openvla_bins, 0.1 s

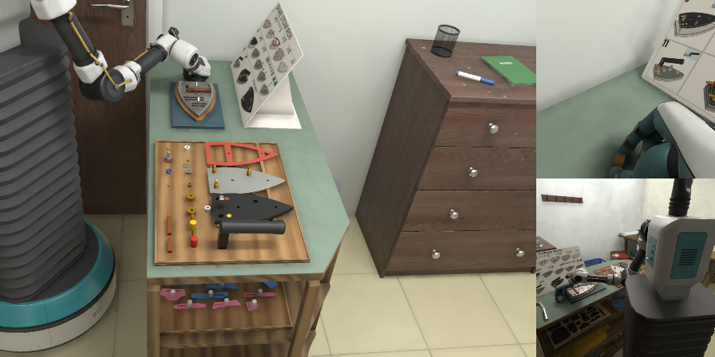R -276 -366 1982, -44 37 82, 77 -31 56, 5, tips 15 32 125, 16 59 126, 7 44 68, -10 41 60, -21 40 54. Base. Camera 979, 13 -78 -61

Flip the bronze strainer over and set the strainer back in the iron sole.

128 126 127 128 128 128 0 128 128 128 128 128 128 128 128 128 128 128 128 128 128 128 128 128 128
